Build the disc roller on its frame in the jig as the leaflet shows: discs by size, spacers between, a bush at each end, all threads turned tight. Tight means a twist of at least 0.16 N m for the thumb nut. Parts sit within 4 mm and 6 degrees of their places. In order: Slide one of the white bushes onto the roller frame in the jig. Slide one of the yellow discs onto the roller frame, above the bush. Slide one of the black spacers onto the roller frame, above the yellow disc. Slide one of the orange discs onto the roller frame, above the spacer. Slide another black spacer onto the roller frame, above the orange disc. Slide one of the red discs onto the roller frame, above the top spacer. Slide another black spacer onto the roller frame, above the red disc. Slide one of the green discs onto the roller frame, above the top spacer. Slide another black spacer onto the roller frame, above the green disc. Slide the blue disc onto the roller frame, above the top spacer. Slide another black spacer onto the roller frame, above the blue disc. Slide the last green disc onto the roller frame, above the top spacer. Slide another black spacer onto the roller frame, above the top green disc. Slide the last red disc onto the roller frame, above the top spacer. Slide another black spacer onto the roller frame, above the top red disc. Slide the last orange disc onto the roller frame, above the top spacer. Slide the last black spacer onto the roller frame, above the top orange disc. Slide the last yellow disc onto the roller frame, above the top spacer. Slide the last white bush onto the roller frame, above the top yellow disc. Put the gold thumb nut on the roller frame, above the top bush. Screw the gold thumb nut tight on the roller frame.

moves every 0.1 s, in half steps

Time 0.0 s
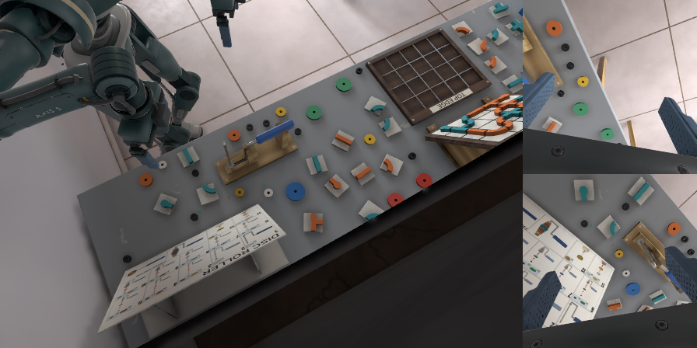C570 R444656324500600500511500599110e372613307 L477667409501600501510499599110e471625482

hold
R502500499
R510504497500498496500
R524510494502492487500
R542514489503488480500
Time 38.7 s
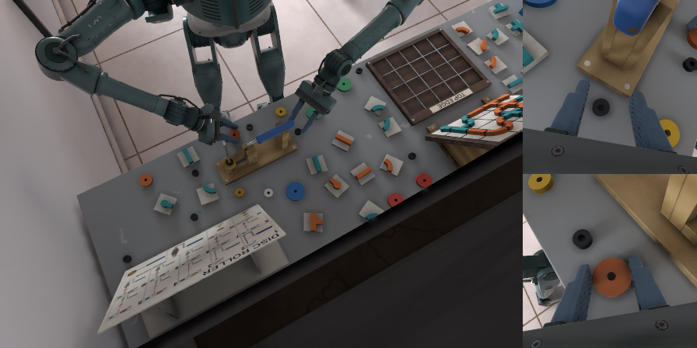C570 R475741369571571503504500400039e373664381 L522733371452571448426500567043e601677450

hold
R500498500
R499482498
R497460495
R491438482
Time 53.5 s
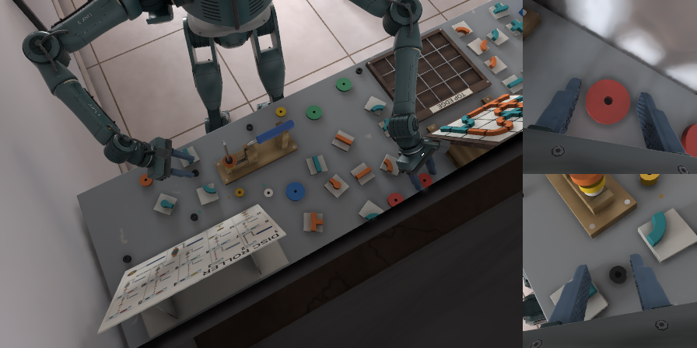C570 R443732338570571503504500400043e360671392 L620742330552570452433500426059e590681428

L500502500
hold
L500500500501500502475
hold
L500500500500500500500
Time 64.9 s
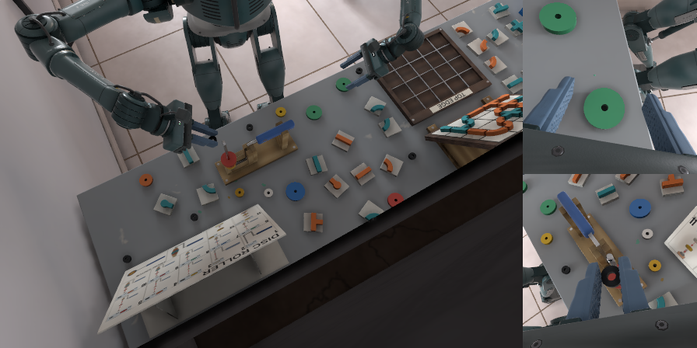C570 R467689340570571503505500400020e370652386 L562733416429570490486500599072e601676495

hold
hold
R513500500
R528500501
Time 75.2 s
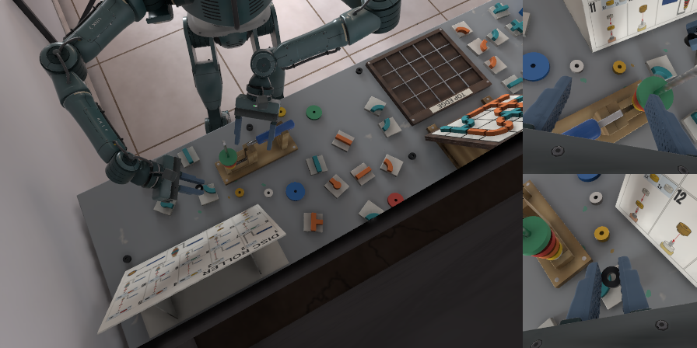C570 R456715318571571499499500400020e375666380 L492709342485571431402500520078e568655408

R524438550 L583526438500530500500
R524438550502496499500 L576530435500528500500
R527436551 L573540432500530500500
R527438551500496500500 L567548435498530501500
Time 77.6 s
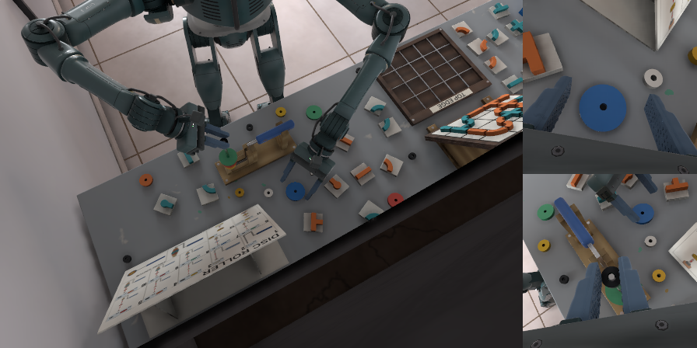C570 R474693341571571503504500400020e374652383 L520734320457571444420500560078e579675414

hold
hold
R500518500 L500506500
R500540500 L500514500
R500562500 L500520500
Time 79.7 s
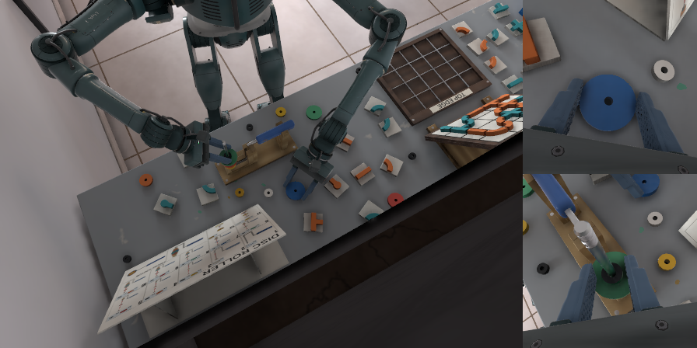C570 R471715341571571503504500400032e374661381 L520739320458571443420500560056e578678413

R440492493500502500500 L487424498500490500500
R422506494500504500500 L478412501500482500500e495428496
R412516492500504500500 L462408509500474500500e485412492
R412516492500504500500 L449414523502470499500e480424492
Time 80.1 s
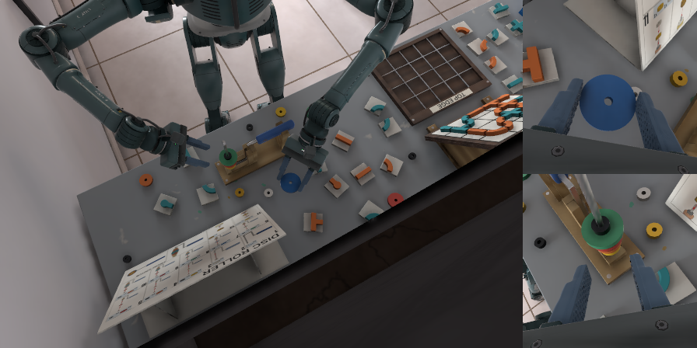C570 R455716339571571501502499400043e364663388 L514721321466570437412500548056e577664413

R426514492502504499500 L441428538502466499500e475440491
R444510493 L437440547501466502500e475452491
R469508496501502502500 L433448558501468502500
L433454565501468502500
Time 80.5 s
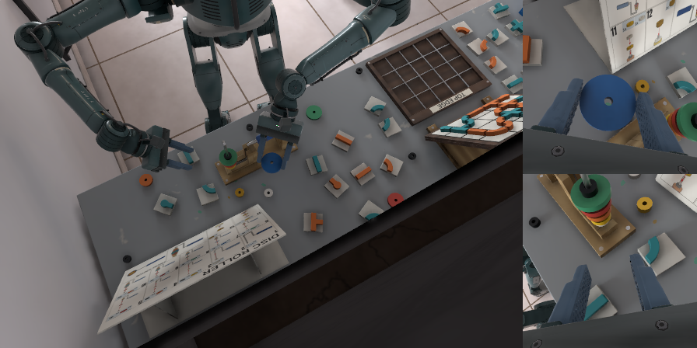C570 R445718338571571500500500400043e358665394 L501708332482571432403500526056e572654411

L432456568500468500500
L433456565500470500500e438456476
L431454562502468499500e423450475
L430454555502466499500e413454476
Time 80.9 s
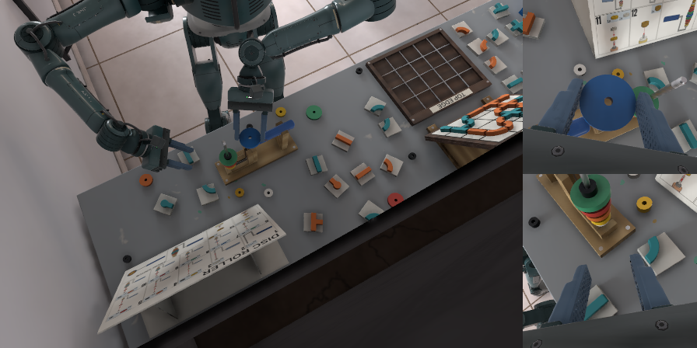C570 R445718338571571500500500400043e358665394 L487699345498570429400500503056e560645407

L427456541503466501500e401462476
L427458525500468500500e397468480
L436466507500472500500e404478485
L452478494500478500500
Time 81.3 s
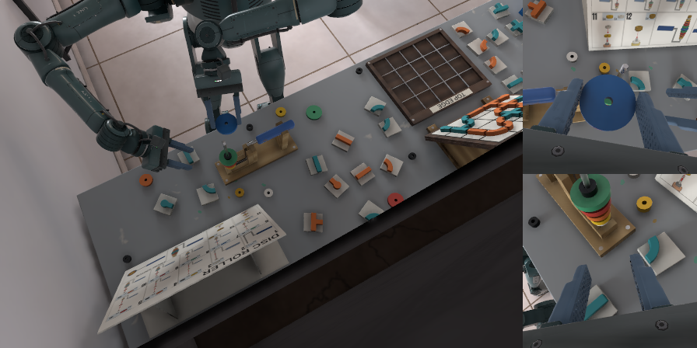C570 R445718338571571500500500400043e358665394 L472691350513571430402500481056e539638403

L473488492
L491496496
hold
hold
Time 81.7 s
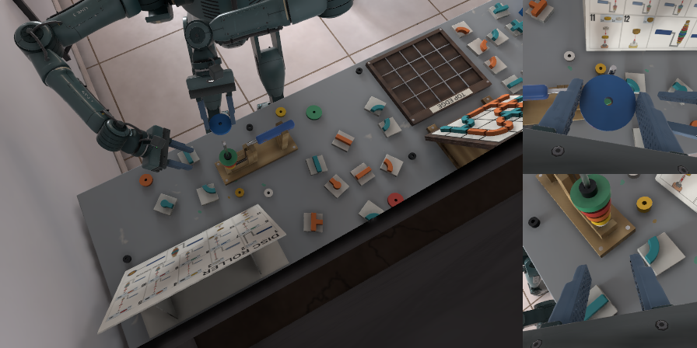C570 R445718338571571500500500400043e358665394 L470690349515570431402500478056e534638402

L506500477
L510500454
L511502449
L509504457
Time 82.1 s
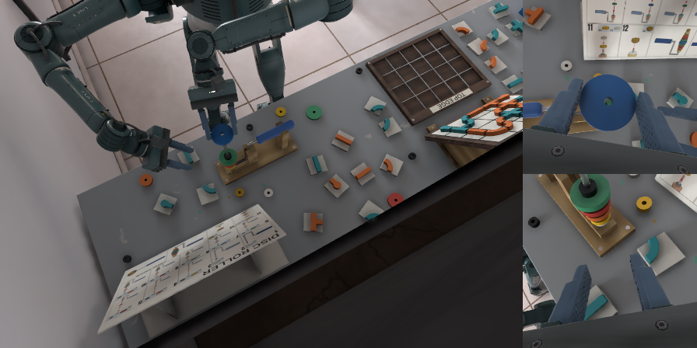C570 R445718338571571500500500400043e358665394 L472690341515571431402500478056e534640401

L505504475
L502504487
L500512496
L499518498
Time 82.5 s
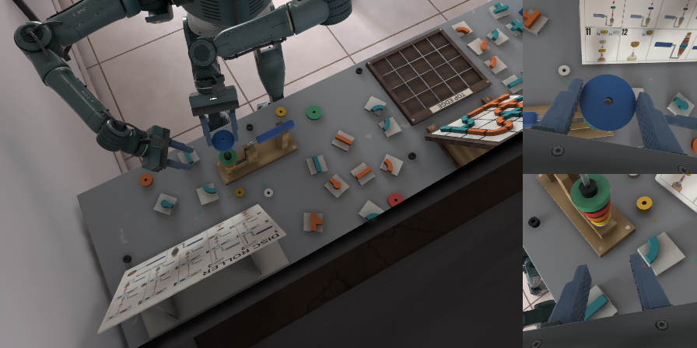C570 R445718338571571500500500400043e358665394 L473692338515571431402500478056e534641400

L500516500
hold
hold
hold
L500516500
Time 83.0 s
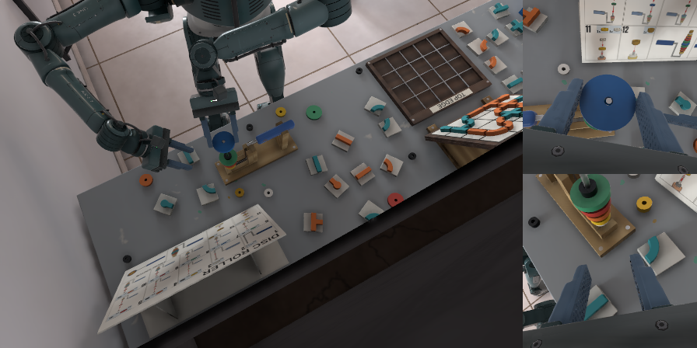C570 R445718338571571500500500400043e358665394 L473693338515570431402500478056e534642400

L500536500
L500556500
L499566503
L499568503
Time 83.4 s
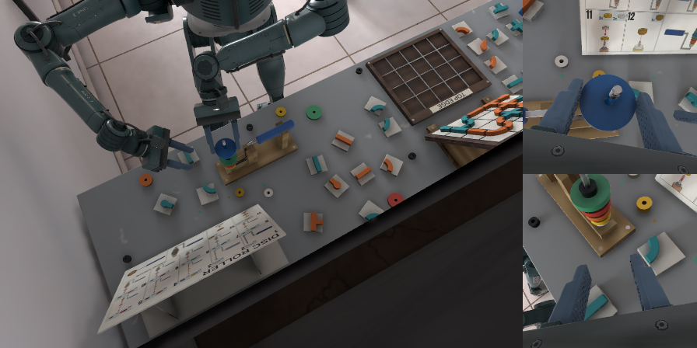C570 R445718338571571500500500400043e358665394 L473705338515570431402500478056e533647398

L498560501
L500544500
L500532500e494510497
L500516500
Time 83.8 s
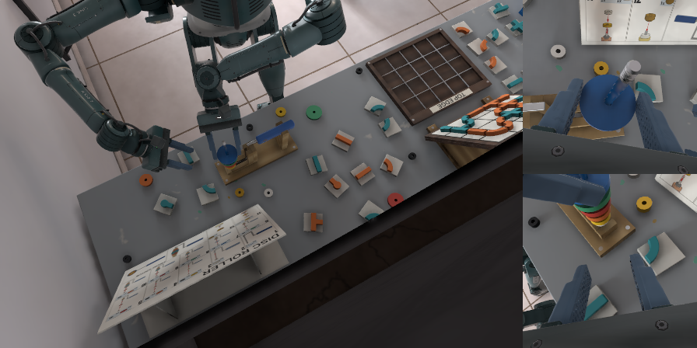C570 R445718338571571500500500400043e358665394 L472714338515570431402500479056e532652397

R501500502 L500504500500498500511
R510504510
R518508522 L500498504
R527510533500498500500 L499488516500504500500
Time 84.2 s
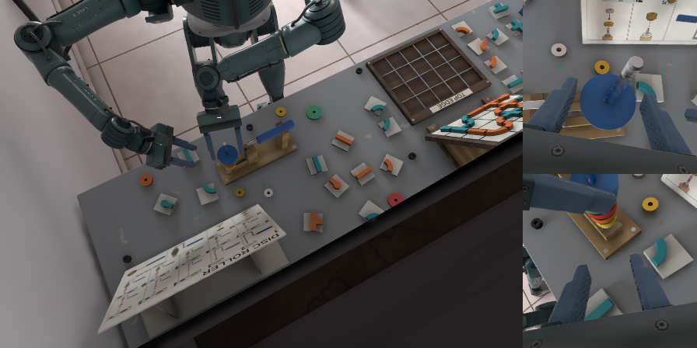C570 R448719341571571500500500400043e358665394 L473714339516570431402500478067e532652397

R533512541 L503478532500506500500
R541514548 L524470546500514500500
R548516552500498500500 L551468554500524500505
R550516552 L570472556500530500500
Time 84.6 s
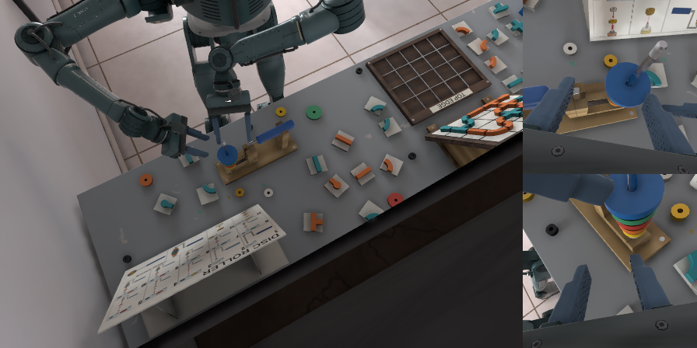C570 R457722351570571501501500400043e359665393 L479708348507570429400500491072e542647400

R550518552500498500500e517488484 L580476557500532500500e623474552
R550518551e522486482 L585484554502532499500e625482565
R553516549499498498500e528486476 L585490554502532499500e627496577
R555518548 L585500554500532500500e624510588
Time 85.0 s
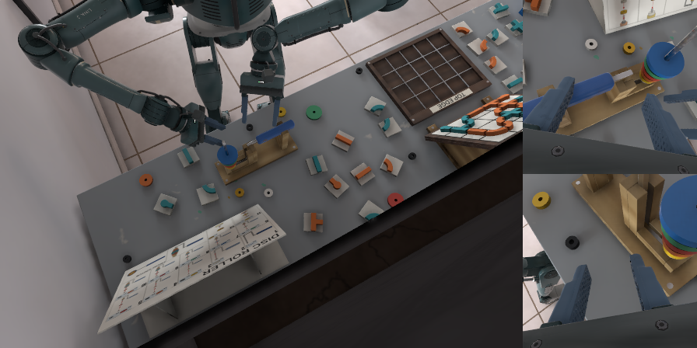C570 R468726361571571502502500400043e363663389 L497705360490570430401500514072e568643412

R554516546500498500500 L585508554500532500500e619520600
R556516545500496500500 L584520555500532500500e610530609
R555516543 L581530554502532499500e599540617
R549516537e554480469 L577540552502532499500e583548621
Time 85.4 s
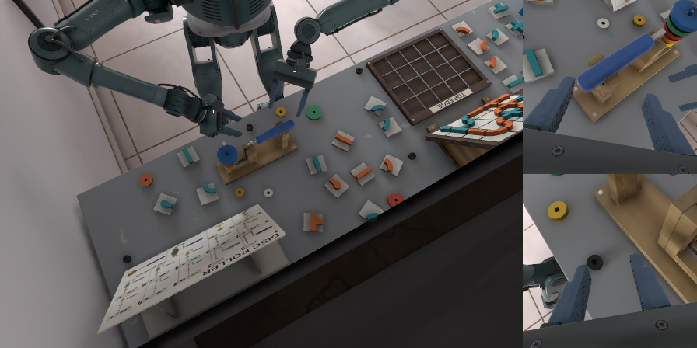C570 R479730370571571503504500400043e373658382 L514710371474571434407500536072e591649434

R545514533e549490474 L573550552500532500500
R536512529500498500500e537502480 L567558550498530501500e554570623
R527510522e524510485 L564564548500530500500e538580618
R516504512e511508492 L560566545500528500500e520570607
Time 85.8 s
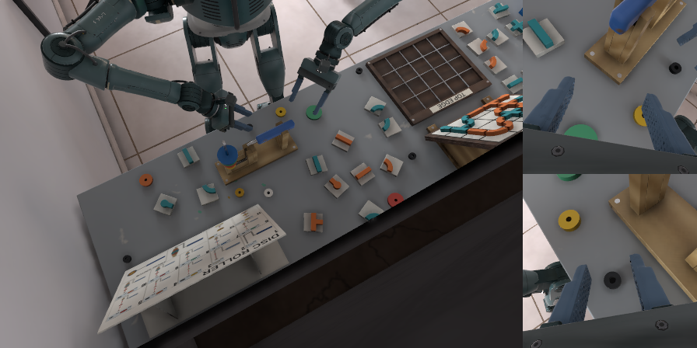C570 R486732376571571504505500400043e381658378 L528722382460570441417500556072e603664460

Re504504498 L554564542500526500500e512552586
L544556536499520498500e503536566
L534544525499516498500
L518526513
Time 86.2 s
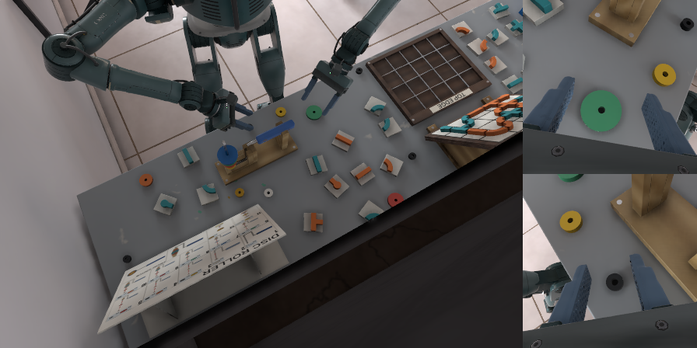C570 R487732376571571504505500400043e381658378 L536733388452570447425500567072e604672475

hold
L500500500
hold
R500502500
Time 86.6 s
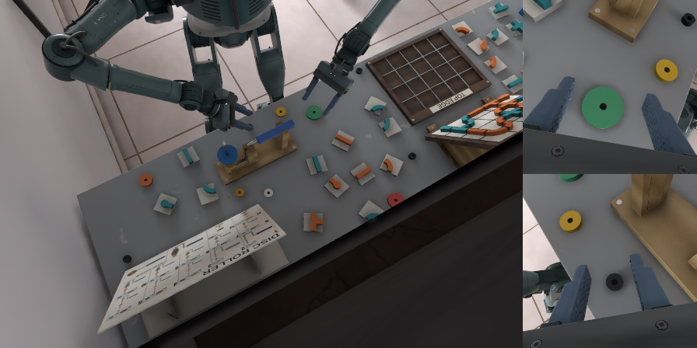C570 R487732376571571504505500400043e381658378 L536733388452570447426500567072e604672475

R500514500e501518497 L500500500
R501528502e495536496
R501536502
R500536500500500500493
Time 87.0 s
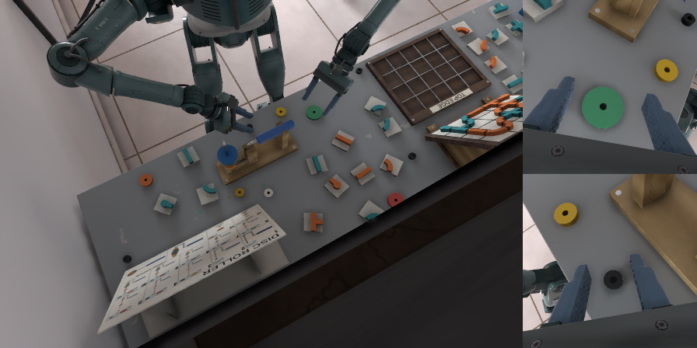C570 R487737376571571504505500400041e381663377 L536733388453570447426500567072e604672475

R500530500
R500522500
hold
R500502500
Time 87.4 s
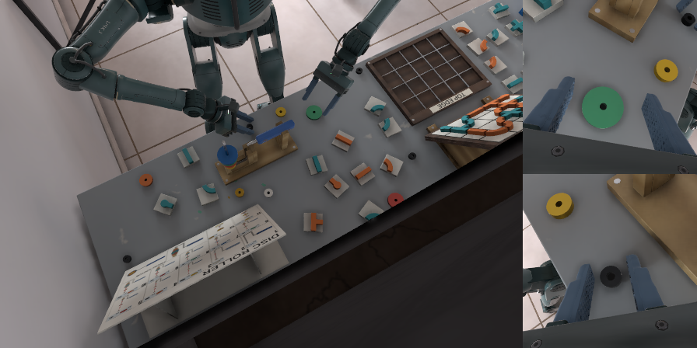C570 R487741376571571504505500400036e382666376 L536733388453570447426500567072e604672475

hold
R500500500500500500475
hold
hold
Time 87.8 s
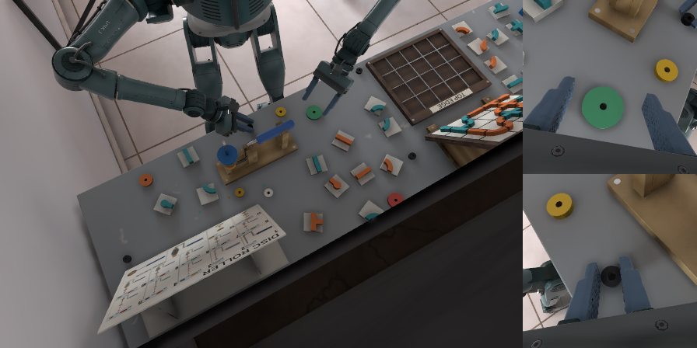C570 R487741376571571504505500400021e382666376 L536733388453570447426500567072e604672475

hold
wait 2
R499490498
R495468496e484492508
R487444484e466490518
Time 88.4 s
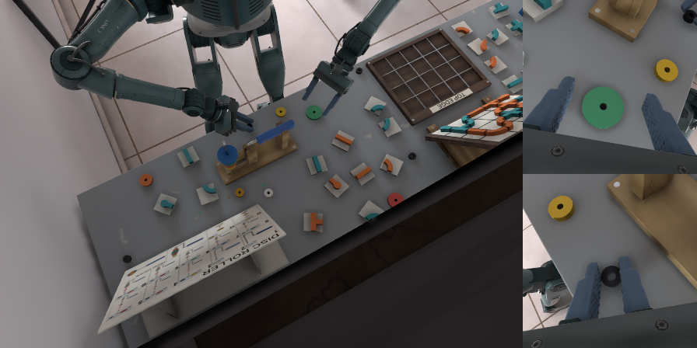C570 R486739376571571504505500400021e381665377 L536733388452570447426500567072e604672475

R473430467
R463422452500500500500
R457420444
R451418438
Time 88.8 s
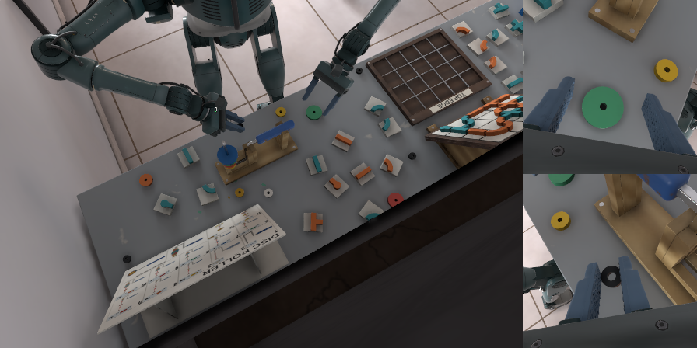C570 R479723367570571503505500400021e371663383 L536733388452570447426500567072e604672475

R450420436
R452422439
R454420438500502500500
R462418437
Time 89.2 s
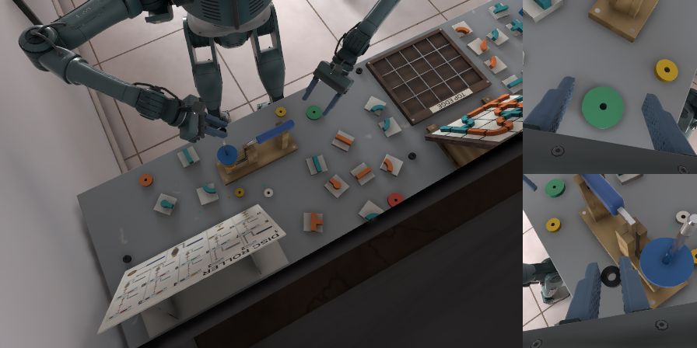C570 R469706354571571503505500400021e364662388 L536733388452570447426500567072e604672475

R473418433
R490430439
R507444449e531474481
R513466468500500500500
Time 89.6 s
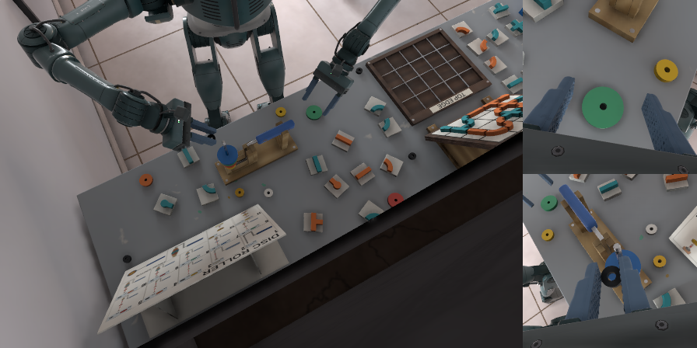C570 R466691342571571503504500400021e368658386 L536733388453570447426500567072e604672475

R509484486
hold
R500500500500500500500
hold
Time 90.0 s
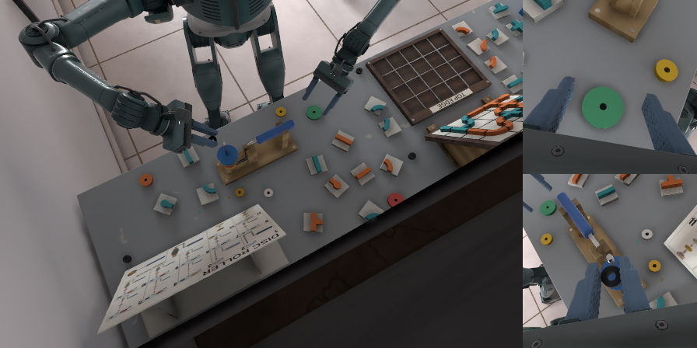C570 R467689340571571503505500400021e369656385 L536733388453570447426500567072e604672475

R507502501
R521502500
R530502502
R529502503
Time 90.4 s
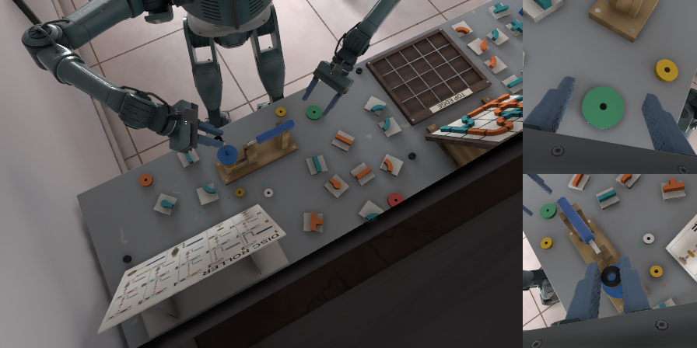C570 R471690341570571503505500400021e372656384 L536733388453570447426500567072e604672475

R522502502
R512504501
R504510500
R500518500
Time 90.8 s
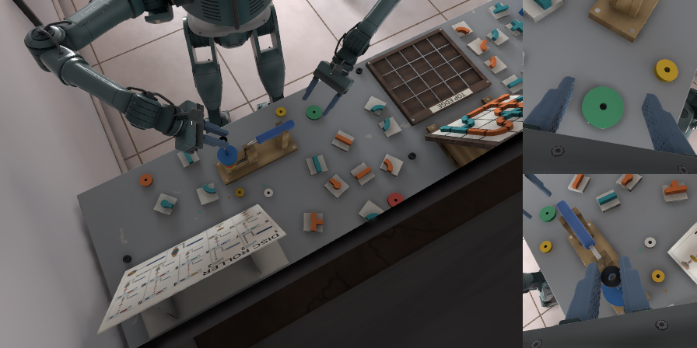C570 R473691341571571503505500400021e374656382 L536733388453570447426500567072e604672475

R500518500
R500510500
hold
hold
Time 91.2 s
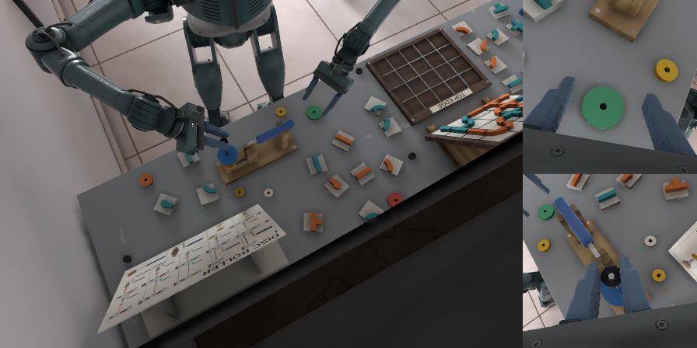C570 R473693341571571503505500400021e373657382 L536733388453570447426500567072e604672475

R500516500
R500534500
R500552500
R500560500
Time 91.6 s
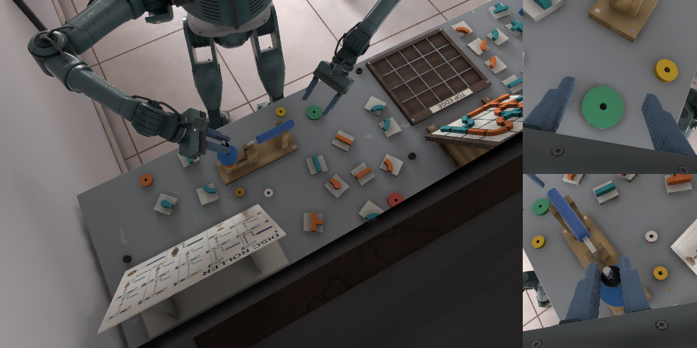C570 R474701341571571503505500400021e373660382 L536733388453570447426500567072e604672475

R499560503
R499554503e499514498
R500540500
R500528500
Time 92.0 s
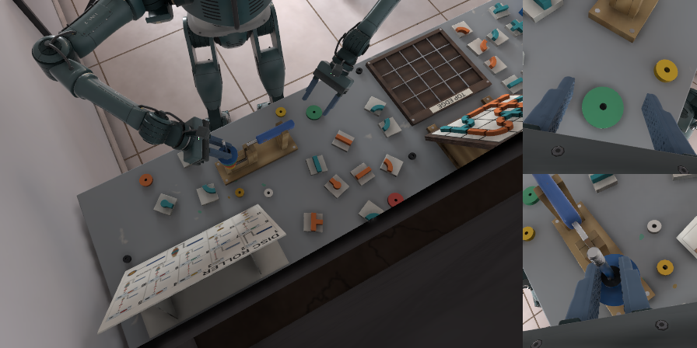C570 R474711341571571503505500400021e373663381 L536733388453570447426500567072e604672475

R500514500
R500504500500500500511
hold
hold
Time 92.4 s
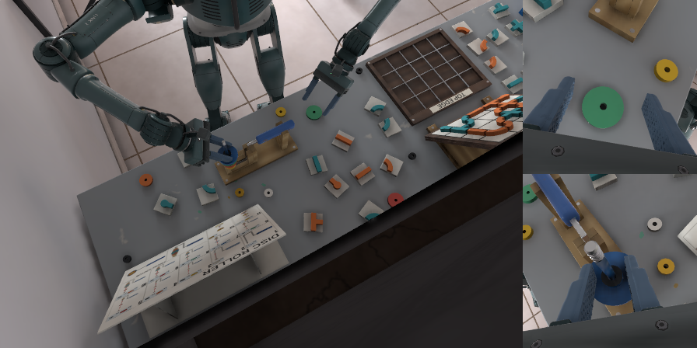C570 R473712341571571503505500400032e373664381 L536733388453570447426500567072e604672475

hold
R497498499
R480488497500502500500
R459480488500506500511
R439486467500518500500
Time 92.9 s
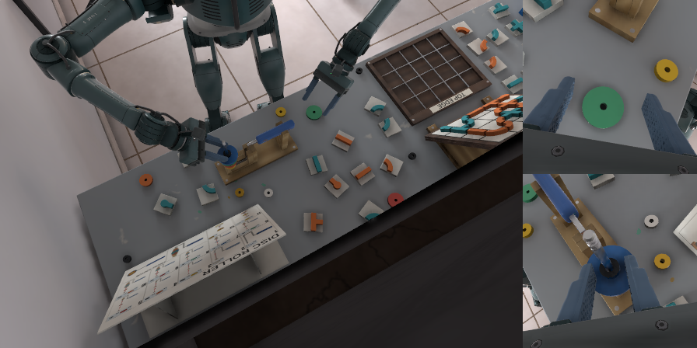C570 R469710340571571502503500400035e370664383 L536733388452570447426500567072e604672475

R427500444500530500500
R423512428500538500500
R424520420500540500500
R426528419500538500500
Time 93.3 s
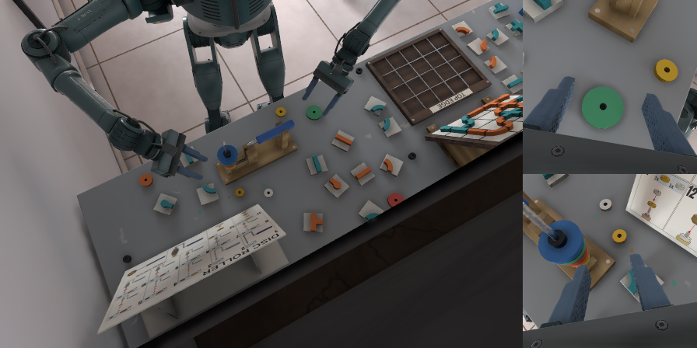C570 R454711326569570485478500402043e364665388 L536733389453570447426500567072e604672475

R426530417500538500500e492504506
R426530417499540503500
R426528417499540503500
R426530417498540501500
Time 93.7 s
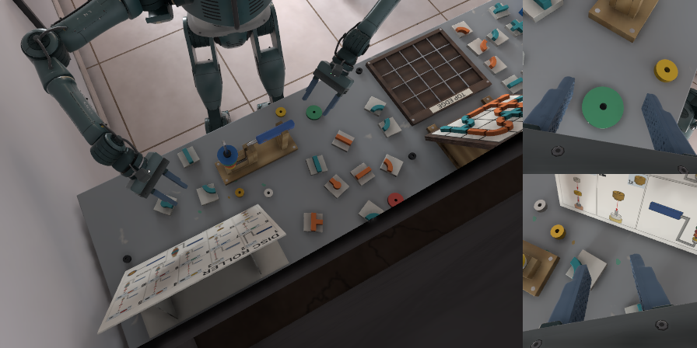C570 R439717309562571466452500412043e363666389 L536733389453570447426500567072e604672475

R426532417500540500500
R426532417500540500500
R426530417498540501500
R427530419498540501500
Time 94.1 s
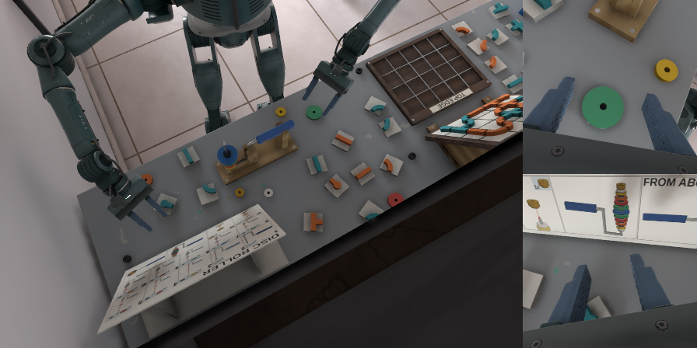C570 R423724292551571450430501429043e366669386 L536733388453570447426500567072e604672475

R427530419498540501500
R430530419501540502500e545512469
R434530422501538502500e553516467
R445524434498532501500e549520469
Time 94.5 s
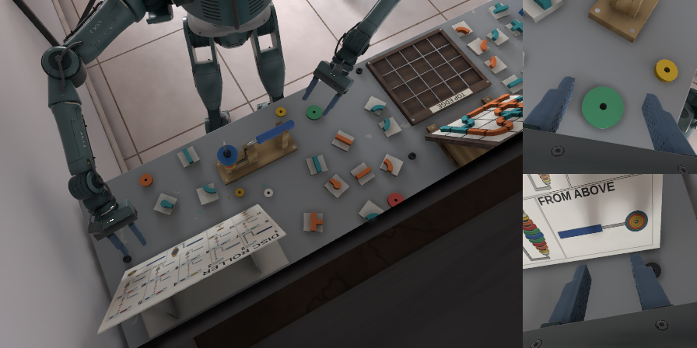C570 R408730275535571439413501452043e374672380 L536733388453570447426500567072e604672475

R457520453498524501500
R476510472
R494502489500504500500
hold
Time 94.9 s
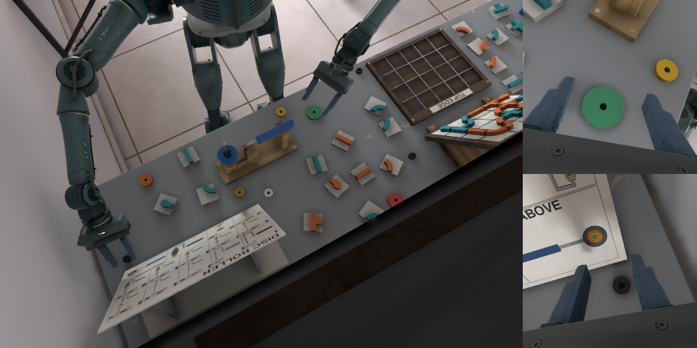C570 R402732269528571435408500461043e380676377 L536733388453570447426500567072e604672475

hold
L500514500
L499528498
L499536498
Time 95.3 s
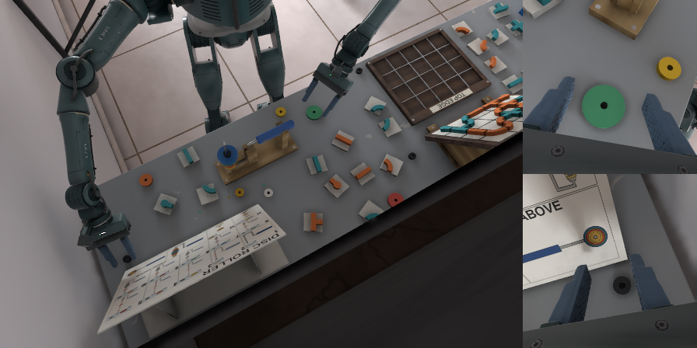C570 R402732269528571435408500461043e380676377 L536736388453570447426500567072e604672474

L499534498500502500493
L502528499
L500520500
L500510500
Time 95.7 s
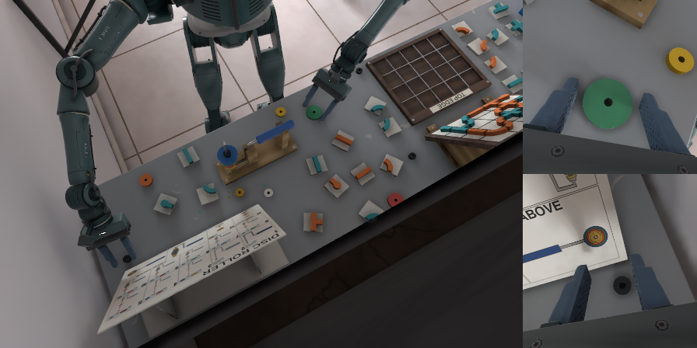C570 R402732269528571435408500461043e380675377 L536742388452570448426500568065e604673471

L500504500
hold
L500500500500500500475
hold
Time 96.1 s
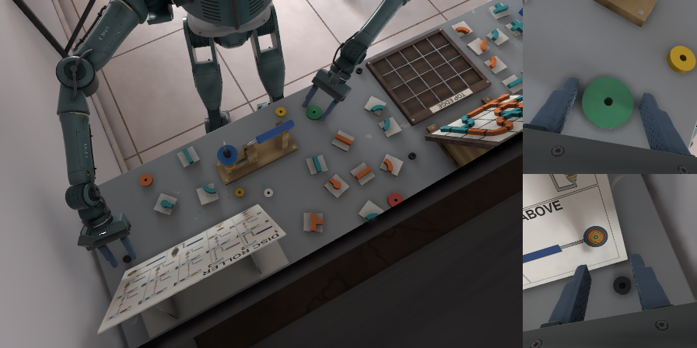C570 R402732269528571435408500461043e380675377 L536743388452570448426500568062e604673471

hold
hold
hold
hold
L500496500
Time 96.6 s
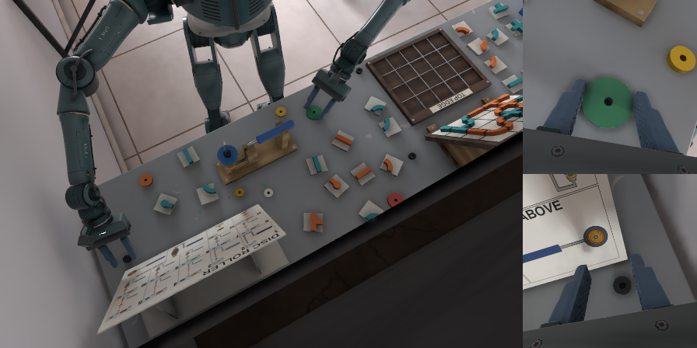C570 R402732269528571435408500461043e380675377 L536743388452570448426500568050e604673471

L500478500500498500500
L496456497500496500500
L483432489500492500500
L468418478500488500500
